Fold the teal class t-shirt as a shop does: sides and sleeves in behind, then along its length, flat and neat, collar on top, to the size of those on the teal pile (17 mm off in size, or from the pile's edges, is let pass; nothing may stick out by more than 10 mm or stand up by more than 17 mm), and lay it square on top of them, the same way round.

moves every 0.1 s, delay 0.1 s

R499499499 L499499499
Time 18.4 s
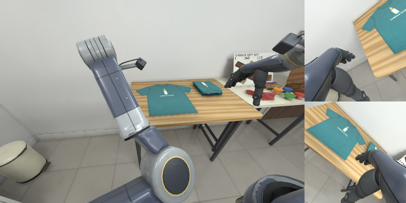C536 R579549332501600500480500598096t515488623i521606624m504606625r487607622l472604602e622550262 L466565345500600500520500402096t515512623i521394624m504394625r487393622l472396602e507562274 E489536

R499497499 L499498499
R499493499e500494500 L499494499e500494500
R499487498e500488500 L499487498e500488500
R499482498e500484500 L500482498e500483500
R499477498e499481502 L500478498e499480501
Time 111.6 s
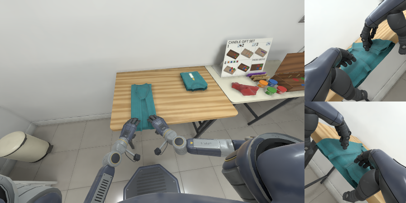C552 R500660324471587541448450569080t515499624i521594625m504595625r488595622l472594607e603605276 L474659320516582554474557422079t515500624i521406625m504406625r487405622l472405607e444623197 E492552

R495499509 L501499509
hold
hold
L500499499
hold
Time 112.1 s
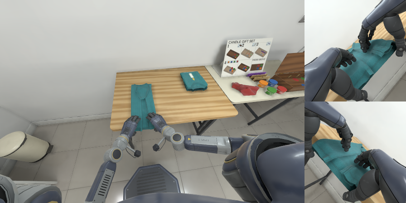C552 R498659328471587541448450569080t515499624i521594625m504595625r488595622l473594607e602606278 L475659324516583554474556422079t515500624i521406625m504406625r487405622l472405607e446624200 E492552

hold
R500500500
Rt500507500i500493500m500493500r500494500l500493502 Lt500491500i500508500m500507500r500507500l500503501
R501498499t500512500i500488500m500487500r500488500l500488502 L500499497t500486500i500513500m500512500r500512500l500508502
R502497498500500501500t500512500i500488500m500488500r500488500l500487501 L500498496t500486500i500513500m500512500r500512500l500511502
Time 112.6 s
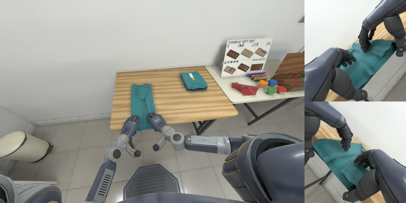C552 R499659329471586541448450569077t515501624i521593625m504593625r488593622l473592608e602606278 L475659324516582554474557422076t515498624i521408625m504407625r487407622l472406607e446625200 E492552

R502497498t500511500i500488500m500488500r500488500 L500497497t500488500i500512500m500512500r500512500l500515501
R501497498500500500500t500511500i500488500m500489500r500488500l500493499 L499497498t500494500i500507500l500508500
R501497497t500510500i500495500m500495500r500495500l500496500 L499497497t501489499i500506499m500503499r500506500l500506500
R501497497t500503500i500496500m500495500r500495500l500497500 L499497497t502474494i500513497m501506498r500505500l500504500
R501498497t500503500r500498500 L500498497t504463487i500520495m501510497r500505500l500505500
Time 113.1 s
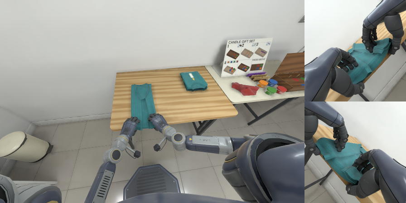C552 R499658328471586541449450569042t515517624i521574625m504575625r488575622l473576609e603605277 L474658323516582554474557422043t515482624i521424625m504424625r487423622l472422609e446624199 E492552

R501498497t501509498i499493499r500494500l500495500 L500498497i500518496m500511498r500506500l500506500
R501498497t502524494i499486497m501494499r500494500l500494500 L499496499t501483494i500510498m500508499r500507500l500507500
R501498498t502527491i499484496m501492498r500494500l500494500 L498496500t499494499i500504500m500504500r500507500l500507500
R500498498t501514496i500491498r500495500l500495500 L498497500t498501502i500502501m500501502r500506500l500506500
R501497499t499503500i500499501m500498500r500495500l500495500 L499498498t498506503i500501501r500505500l500505500
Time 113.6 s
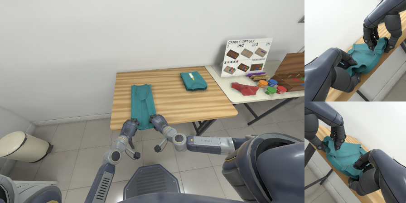C552 R500657327470586541449450570015t517534622i520561623m504567624r488568622l473569609e604604277 L474657321516583554474556422004t518457619i521439623m504436623r487434622l472432609e446623198 E492552

R501498499t498496502i500503502r500496500l500496500 L499499497t498510504i500499502r500504500l500504500
R501498499i500502501m499500501r500496500l500496500 L500499497t498508503i500499501r500504500l500503500
R501498497r500497500 L500499496l500503500
Rt499497501m500499501r500497500l500498500 L500498496m500501501r500502500
R500499498i500501501
